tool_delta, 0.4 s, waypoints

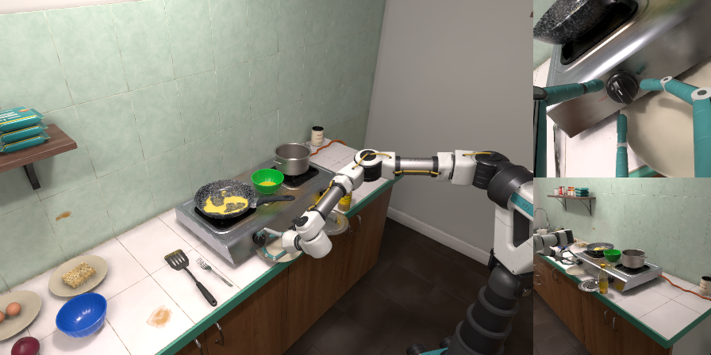R -17 964 1057, -61 50 62, 63 78 -1, 57, tips 0 -35 199, 30 17 200, -30 17 199. Base. Camera 1040, -1 54 84, 100 1 0

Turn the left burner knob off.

R508482418500500500531t500483500i515509500m485509500 B500500500
